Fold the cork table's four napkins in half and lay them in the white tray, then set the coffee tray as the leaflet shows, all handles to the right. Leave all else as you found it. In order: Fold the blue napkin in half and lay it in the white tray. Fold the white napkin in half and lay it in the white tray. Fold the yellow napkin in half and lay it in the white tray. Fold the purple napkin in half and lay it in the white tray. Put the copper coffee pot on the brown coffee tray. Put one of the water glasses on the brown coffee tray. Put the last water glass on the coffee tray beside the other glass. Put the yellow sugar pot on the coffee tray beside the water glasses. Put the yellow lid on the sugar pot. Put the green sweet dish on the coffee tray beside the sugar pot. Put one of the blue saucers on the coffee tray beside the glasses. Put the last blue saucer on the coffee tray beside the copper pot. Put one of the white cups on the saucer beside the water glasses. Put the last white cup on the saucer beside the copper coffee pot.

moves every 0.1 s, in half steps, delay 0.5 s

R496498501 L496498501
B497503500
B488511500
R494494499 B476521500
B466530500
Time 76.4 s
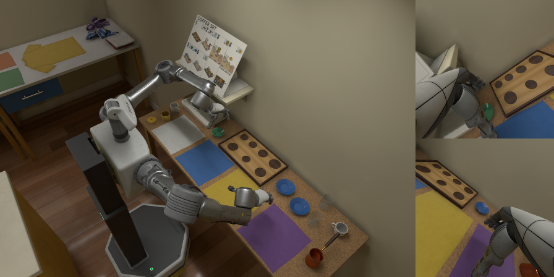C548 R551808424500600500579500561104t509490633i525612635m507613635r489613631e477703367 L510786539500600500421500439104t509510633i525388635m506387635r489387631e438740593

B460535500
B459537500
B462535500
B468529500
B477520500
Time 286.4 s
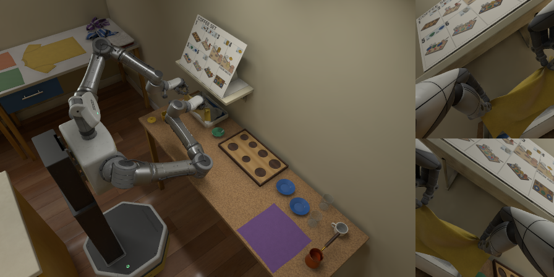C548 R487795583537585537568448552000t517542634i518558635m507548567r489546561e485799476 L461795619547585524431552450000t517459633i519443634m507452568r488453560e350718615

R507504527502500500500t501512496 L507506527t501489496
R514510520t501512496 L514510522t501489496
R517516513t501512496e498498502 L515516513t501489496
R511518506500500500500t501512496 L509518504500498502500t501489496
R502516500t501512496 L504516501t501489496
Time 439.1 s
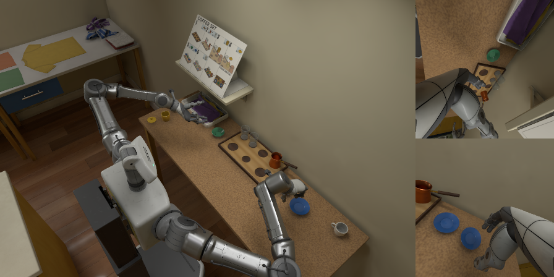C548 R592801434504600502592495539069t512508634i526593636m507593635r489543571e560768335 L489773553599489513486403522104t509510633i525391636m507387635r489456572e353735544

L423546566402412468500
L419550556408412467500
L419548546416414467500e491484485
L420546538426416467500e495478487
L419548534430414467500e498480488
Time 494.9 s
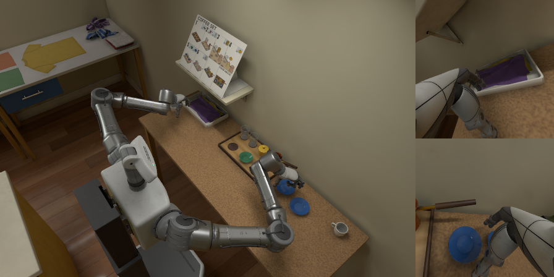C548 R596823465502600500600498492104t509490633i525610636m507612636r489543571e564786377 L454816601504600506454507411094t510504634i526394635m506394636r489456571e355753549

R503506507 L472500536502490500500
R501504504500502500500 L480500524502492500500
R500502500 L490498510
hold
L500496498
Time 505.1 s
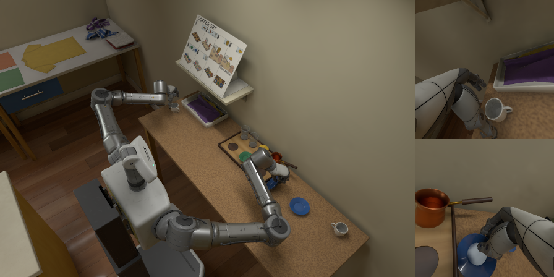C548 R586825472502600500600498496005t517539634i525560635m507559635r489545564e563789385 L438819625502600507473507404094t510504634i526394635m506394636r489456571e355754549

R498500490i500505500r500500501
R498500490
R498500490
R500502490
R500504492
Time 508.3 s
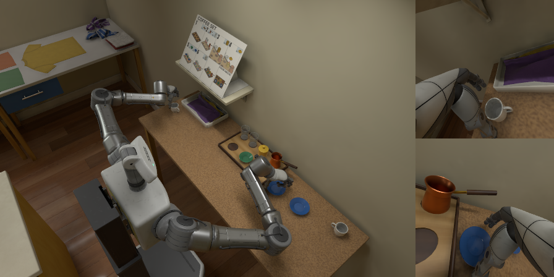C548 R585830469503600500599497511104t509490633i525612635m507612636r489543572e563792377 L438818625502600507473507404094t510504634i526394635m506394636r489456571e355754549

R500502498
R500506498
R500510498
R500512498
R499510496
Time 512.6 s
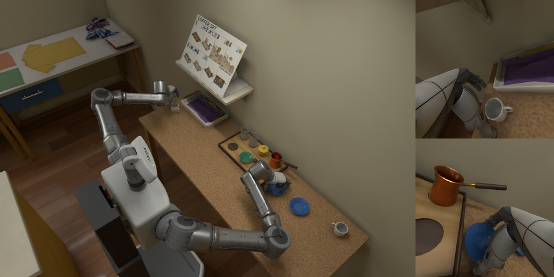C548 R585837470503600501599497517091t510497634i526607636m507601636r489545561e562794375 L438819625502600507473507404094t510504634i526394635m506394636r489456571e355754549

Rt498519501
Rt498519501i499490502
Rt498519501
Rt498519501m501493500
Rt498517501i498493502m501495500
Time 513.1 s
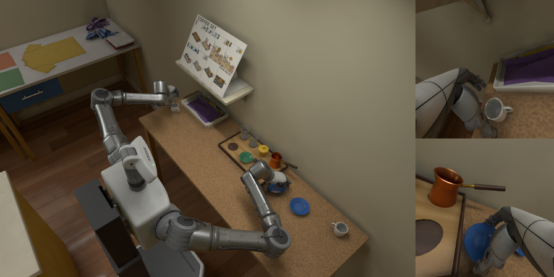C548 R585836470503600500599497517089t510499634i526608636m506599636r489546560e563794375 L438819625502600507473507404094t510504634i526394635m506394636r489456571e355754549

Rt497513501i498495501m501497500
R500500498t497511501i498496501m501498500
R500502498t497510501i499492502
R499504496t497509501i499493502
R499504496t497509501i499492502
R500506498t497513501i498490502m501495500
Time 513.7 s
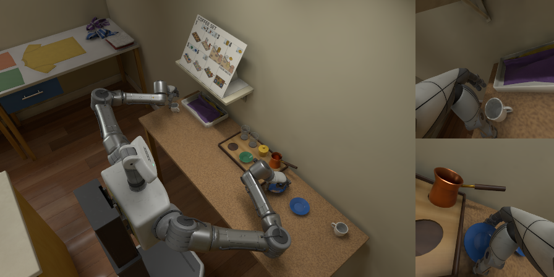C548 R585836470503600500599497517088t510499634i527608636m507598636r489546560e563793375 L438819625502600507473507404094t510504634i526394635m506394636r489456571e355754549

Rt497516501i498489503m501494500
Rt497517501
Rt497516501i498491502m501496500
Rt497514501
Rt497514501
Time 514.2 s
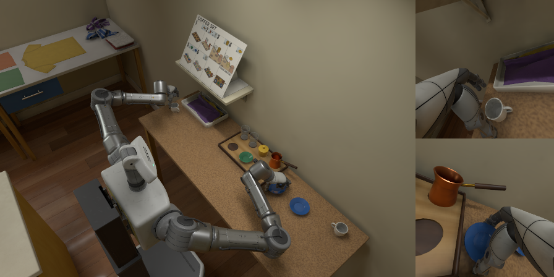C548 R585836469503600501599497517090t510498634i526609636m507599636r489546560e562794375 L438818625502600507473507404094t510504634i526394635m506394636r489456571e355754549

Rt497513501i499491502
Rm500506500
Ri499492502m500511500
Rm500511499
Rt502511501i498490502m500509499
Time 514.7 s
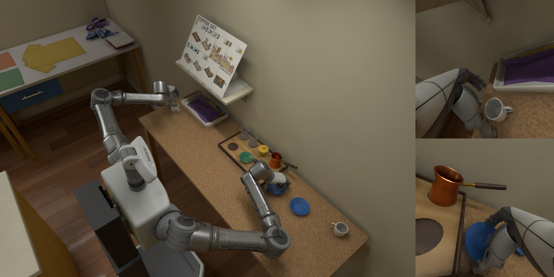C548 R585837469503600501599497517089t510499634i526608636m507599636r489546560e562794375 L438818625502600507473507404094t510504634i526394635m506394636r489456571e355754549

Rm500499500
Rm500494500
hold
hold
hold
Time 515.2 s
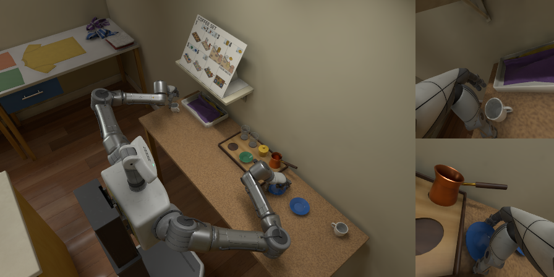C548 R585837470503600501599497517094t510500634i526610636m507609636r489546560e562794375 L438819625502600507473507404094t510504634i526394635m506394636r489456571e355754549

hold
R499494496
R499492496
R500490498
R500490498
R500492498
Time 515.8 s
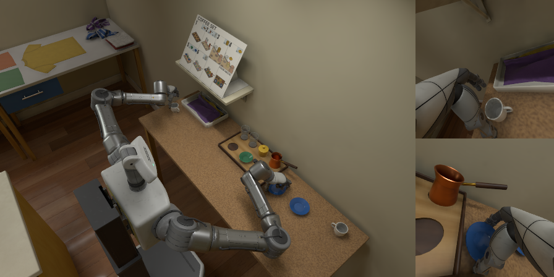C548 R585837470503600500599497517092t510500634i525609636m507606635r489546560e562794375 L438819625502600507473507404094t510504634i526394635m506394636r489456571e355754549

hold
hold
hold
hold
hold
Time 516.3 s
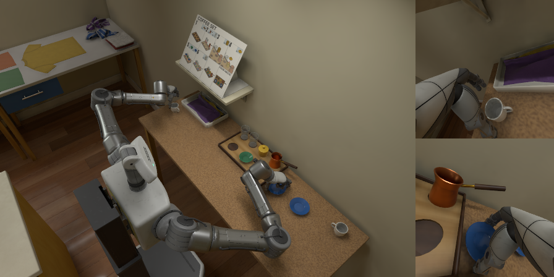C548 R585836470503600500599497517092t510500634i525609636m507606635r489546560e563794375 L438819625502600507473507404094t510504634i526394635m506394636r489456571e355754549

hold
R499486496
R500474498
R496460501
R491454506
R480462522e502482532
R468476535500498500500e499488545
R463488542e494496552
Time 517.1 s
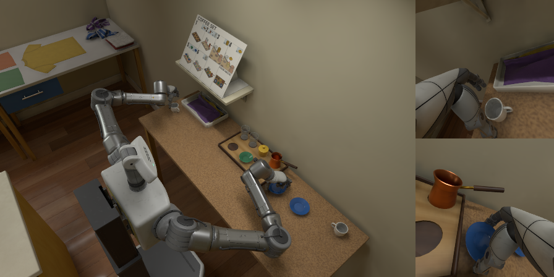C548 R585835469503600500599497517092t510500634i525609636m507606635r489546560e563793375 L438819625502600507473507404094t510504634i526394635m506394636r489456571e355754549

R462494544500498500500
R460496545
R460496545500498500500
R462496544
R462496544
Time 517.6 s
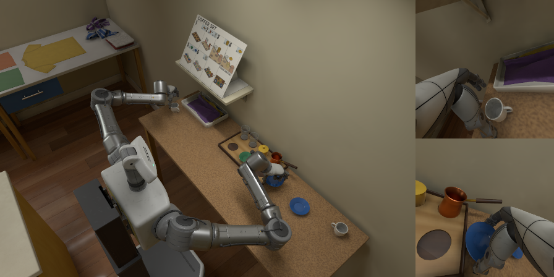C548 R580825476503600501598497518092t510500634i525609636m507606635r489546560e563789381 L438819625502600507473507404094t510504634i526394635m506394636r489456571e355754549

R460498545e484498554
R460498545e482496554
R462496544e480498553
R462496544e477500551
R462496544e476498554
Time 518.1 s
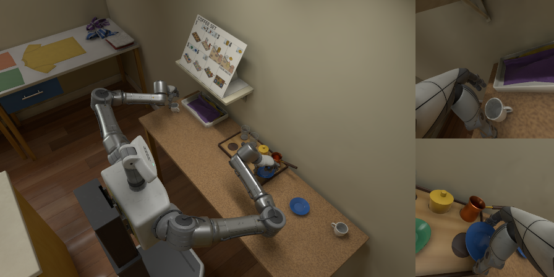C548 R569825489503600500598497519092t510500634i525609636m507606635r489546560e560790395 L438819625502600507473507404094t510504634i526394635m506394636r489456571e355753549

R462498544502502500500e472498556
R462498544e470498555
R462498544502504500500e468496555
R462498544500506500500
R462496544500504500500
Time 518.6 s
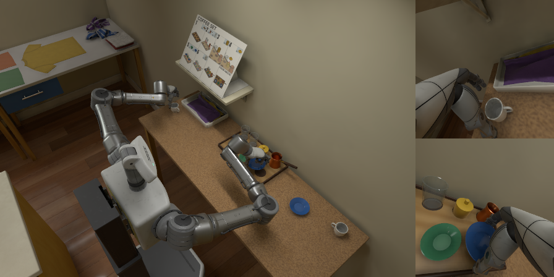C548 R559825502503600500598497519092t510500634i525609636m507606635r489546560e555790409 L438819625502600507473507404094t510504634i526394635m506394636r489456571e355754549

R462496544502504500500
R462498544502504500500
R460498545502504500500e464470554
R462500546502506500500e466450556
R468498545502512500500e458452557
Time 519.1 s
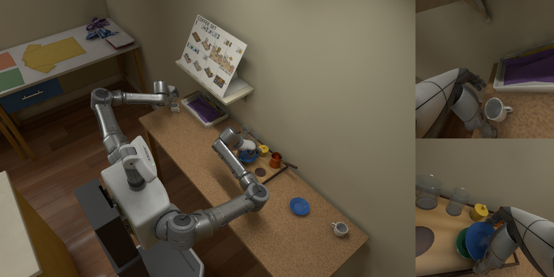C548 R549825515503600500599498515092t510500634i525609636m507606635r489546560e548789424 L438819625502600507473507404094t510504634i526394635m506394636r489456571e355754549

R470500543500518500500e446458559
R473502540500522500500e440462557
R479502537502522500500e437466555
R483502530502522500500e438474547
R486504523502520500500e437480545
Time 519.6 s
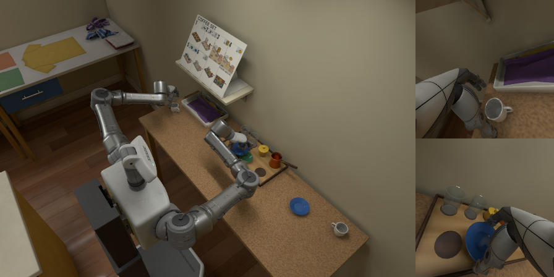C548 R539825528503600500599497510092t510500634i525609636m507606635r489546560e538783438 L438819625502600507473507404094t510504634i526394635m506394636r489456571e355753549

R487514519502514500500e444486537
R491522514e456492527
R495522507e471498518
R500516498e484500511
R499510496e489504508
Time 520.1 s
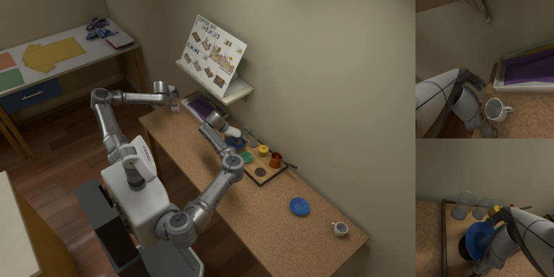C548 R533827539502600499599498489092t510500634i525609636m507606635r489546560e523773452 L438819625502600507473507404094t510504634i526394635m506394636r489456571e355753549

hold
R499498496500502500500
hold
hold
hold
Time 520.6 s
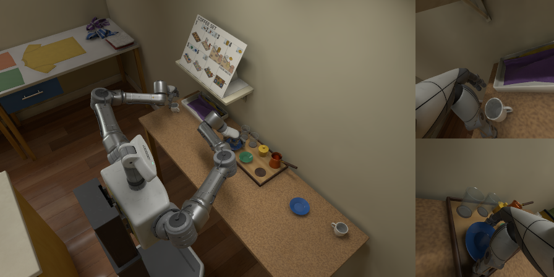C548 R532833542502600500599497485092t510500634i525609636m507606635r489546560e515771457 L438818625502600507473507404094t510504634i526394635m506394636r489456571e355753549

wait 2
R499498496e489496506
R501500496e491492504
R501502496e491494504
Re489496506
R499500496
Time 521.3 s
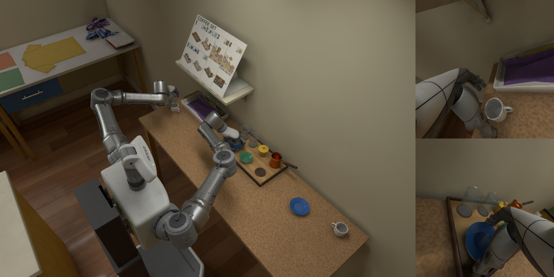C548 R532833542502600500599497484092t510500634i525609636m507606635r489546560e515771457 L438819625502600507473507404094t510504634i526394635m506394636r489456571e355753549

Re489494504
R499502494
Re489494506
hold
R499498496m500498501e491510504
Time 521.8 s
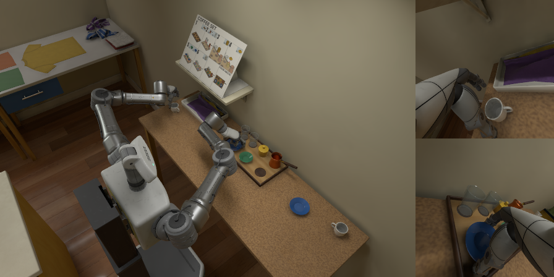C548 R532834542503600500599497484092t510500634i525609636m507606635r489546560e515769457 L438819625502600507473507404094t510504634i526394635m506394636r489456571e355754549

hold
hold
Rm500497500
hold
Rm500496500
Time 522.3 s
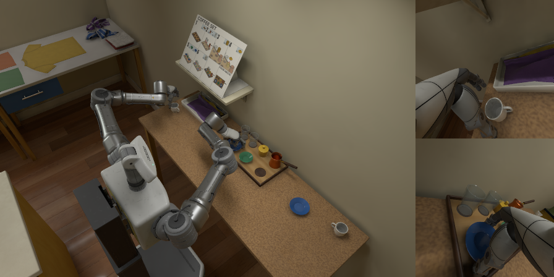C548 R532834542502600500599498484092t510500634i525609636m507606635r489546560e514767458 L438819625502600507473507404094t510504634i526394635m506394636r489456571e355754549

Rt501506501i499494501m500498500
Rt500501500i500499500m500501500
Rt500499500i500501500
Ri500501500m500502500
hold
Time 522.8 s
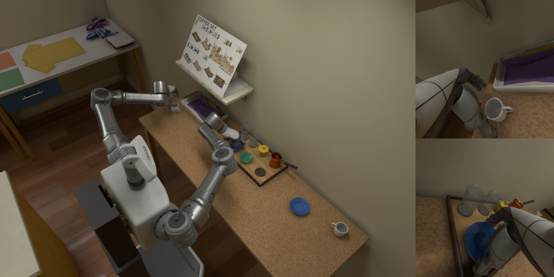C548 R532834542502600500599498484091t510500634i525609636m507604636r489546560e514768458 L438819625502600507473507404094t510504634i526394635m506394636r489456571e355753549

Rt500499500i500501500m500502500
Rt499496500i500501500m500504500
Rt499493499m500506500r500498504
Ri500501500r500499506
Rm500502499r500499506
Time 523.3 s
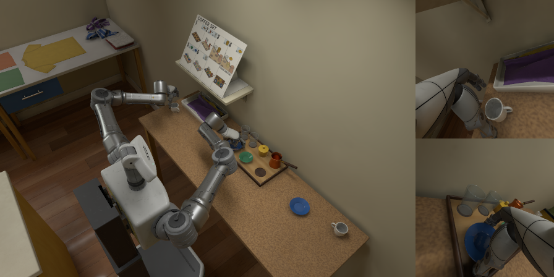C548 R532834542502600500599498484095t510497634i525610635m507606636r489546560e514768458 L438819625502600507473507404094t510504634i526394635m506394636r489456571e355753549

R501496496r500499506
Rr500499505
R501496496
R501496496
R503496495r500500501
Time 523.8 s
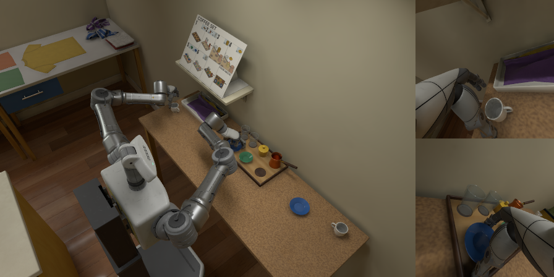C548 R532834542502600500599497484104t509491633i525611635m507612636r489545565e514768458 L438819625502600507473507404094t510504634i526394635m506394636r489456571e355753549

R503496495
R503496495
hold
hold
R499482496 Li500502500
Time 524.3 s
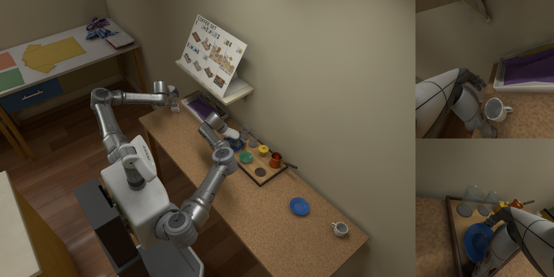C548 R532834542503600500599497484104t509490633i525611635m507612635r489544571e515767457 L438819625502600507473507404094t510504634i526394635m506394636r489456571e355753549

R501464494500498500500 Lt501497500i500506501m500503500
R504456481500494500500 Lt501493500i500506500m500507499
R508458468500490500500 Lt502491500i500505500m500510500
R514470455500482500500 Lt501496500i500504500m501504500
R516482444500474502500 Lt501497500i500503500m501503500
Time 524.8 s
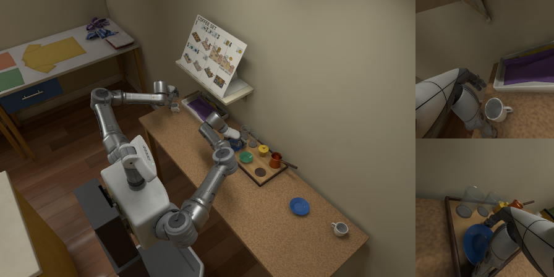C548 R533834542502600500599498484104t509490633i525611635m507612635r489544571e515767457 L438819625502600507473507404094t510504634i526394635m506394636r489456571e355753549

R518490435498470502500e578474438 Lt500497500i500503500m500502500r500500499
R521494431498468502500 Lt500500499i500501500m500501500r499500500
R529494427498470502500 Lt500499500i500501500m500501500r499500500
R536494422498472502500 Lr500500501
R542496421498476502500 Lr501500500
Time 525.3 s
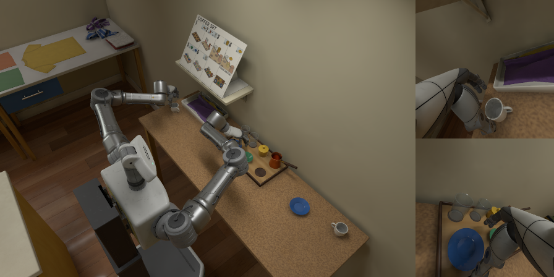C548 R535824535503600500600497495104t509490633i525611635m507612635r489544571e526760451 L438819625502600507473507404077t511496634i526402636m507402636r489456571e355753549

R548498421498480502500e555488418
R551498425498482500500e547488419
R551496427498484500500e544490414
R551498427500486502500e540494411
R553498425500484502500e532494414
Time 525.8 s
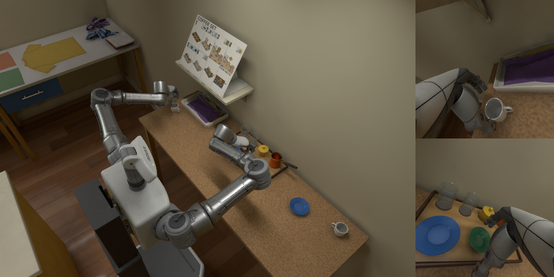C548 R542823516503600501597497523104t509490633i525611635m507612635r489544571e547754430 L438818625502600507473507404073t511494634i526405635m507404635r489456572e355754549

R553498425498484500500e528496413 L499500496
R553498427500484500500e523496410 L499504496
R551498427500484500500e518494407 L500508498
R551496427500484500500e513492408 L500510498
R556498430500486500500 L500512498
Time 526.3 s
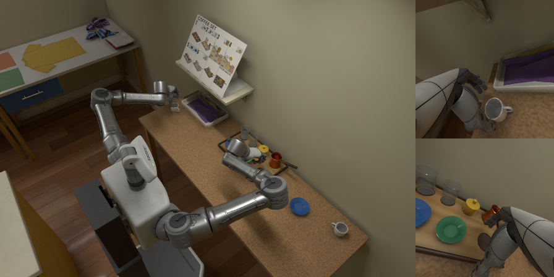C548 R556822497502600501592498538104t509490633i525611635m507612635r489544571e561751406 L438819625502600507473507404073t511494634i526405635m507404635r490456571e355753549

R558500432500486502500 L499512496
R563502437500488502500 L499514496
R565504438500488500500e496494436 L499514496
R566502442500488500500 L500514498
R566502442500488500500 L500514498
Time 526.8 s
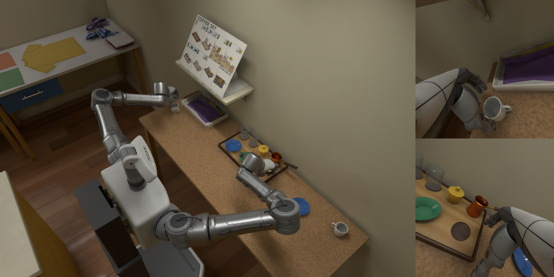C548 R570822477502600501585497552104t509490633i525611635m507612635r489544571e566749380 L438821625502600507473507404073t511494634i526405635m507404635r490456571e355754549

R568504442500490500500 L500514498
R568504442500490500500 L500514498
R568502440500488500500e490494457 L500514498
R564504443502488500500e489488465 L500514498
R558508450502490500500e494498479 L499512496
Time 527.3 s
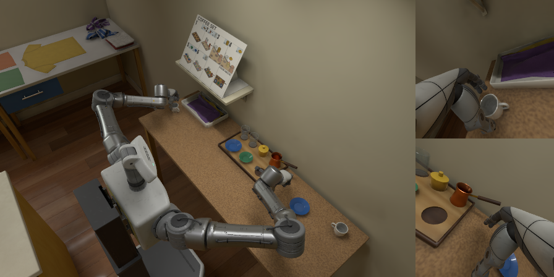C548 R587823461501600501578498562104t509490633i525611635m507612635r489544571e566748359 L438825625502600507472507404073t511494634i526405635m507404635r490456571e355756550

R545514461500494500500e497506486 L499508496
R526522477e502512500 L500506498
R508526490e502512502 L500504498
R499516496
hold
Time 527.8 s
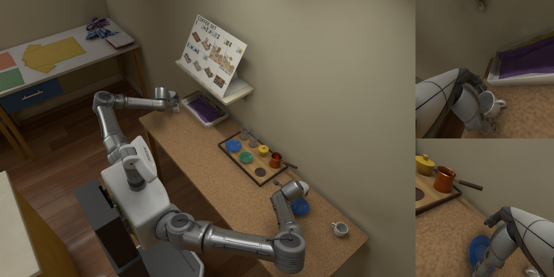C548 R605825445501600501571498570104t509490633i525611635m507612635r489544571e563746346 L439830625502600507472507404073t511494634i526405635m507404635r490456571e356759550

hold
R500498498
R500500498500498500500
hold
R500498498 L498498500
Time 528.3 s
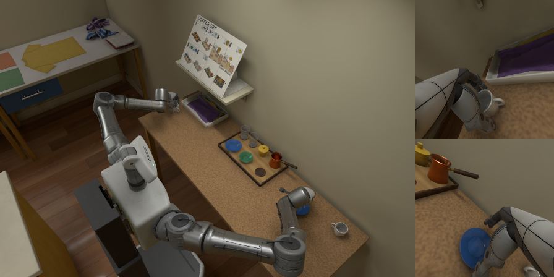C548 R610830441501600501570499572104t509490633i525611635m507612635r489544571e562748344 L439832625502600507473507404073t511494634i526405635m507404635r490456571e356760550

hold
hold
hold
R498502498 Lt500497500i500503500m500504500
R498504498 Lt501496500i500505500m500505500
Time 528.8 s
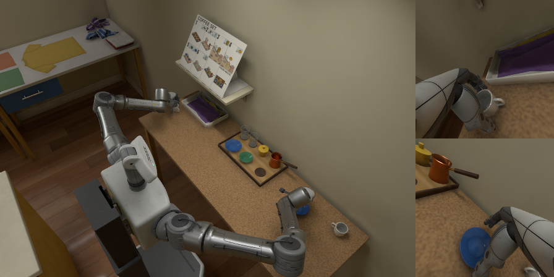C548 R610830441501600501569499572104t509490633i525611635m507612635r489544571e562748344 L439831625502600507473507404073t511494634i526405635m507404635r490456571e356760550

R498506498 Lt501496500i500505500m500505500
R500508498502500500500 Lt501496500i500505500m500505500
R500510498 Lt501496500i500505500m500505500
R498510498 Lt501496500i500505500m500505500
R498510498 Lt501496500i500505500m500505500
R498512498 Lt501496500i500505500m500505500
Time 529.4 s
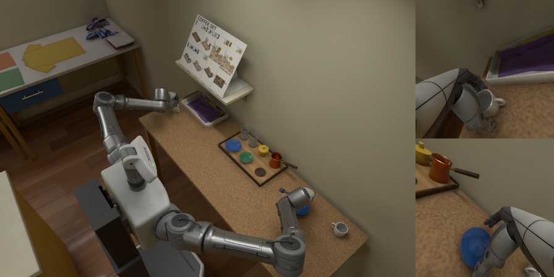C548 R610830442501600501569499572104t509490633i525611635m507612635r489544571e562748344 L438831625502600507473507404066t512491634i526409635m507408635r490456571e356760550

R500512498 Lt501496500i500505500m500505500
R500510498 Lt501496500i500505500m500502500
R500508498 Lt500498500i500501500
R500508498 Lt500491499i499503499m500504498r500500498
R500506498 Lt501484498i499507499m500508498r500500497
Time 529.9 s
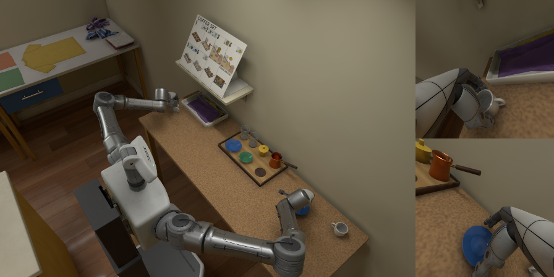C548 R610833442501600502569498572104t509490633i525611635m507612635r489544571e563750344 L438831625502600507473507404052t513485634i526416635m507416636r490456571e356760550

Lt501482497i499508499m500508498r500500497
R498500498 Lt501482497i499509499m500509498r500500497
Lt501482497m500510498r500500497
Lt501482497i499510498r500500497
Lt501482497r500500497
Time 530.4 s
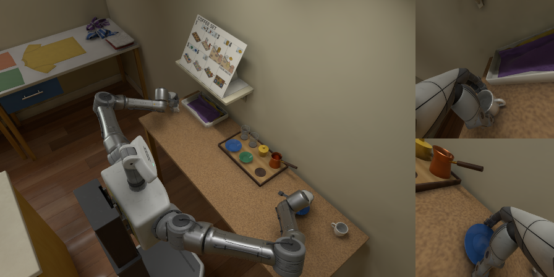C548 R610836442501600502569498572104t509490633i525611635m507612635r489544571e563752344 L438831625502600507473507404048t513483634i525419635m507419635r490456570e356760550

Rt501505501i500503499m500493501 Lt501482497i499509498r500499497
Rt501506501i501503499m500492501 Lt501482497r500499497
Rt501507501i501503499 Lt501482497
Rt501507500m500497499 Lt501482497r499499498
Rt501508500m499497499 Lt501482497
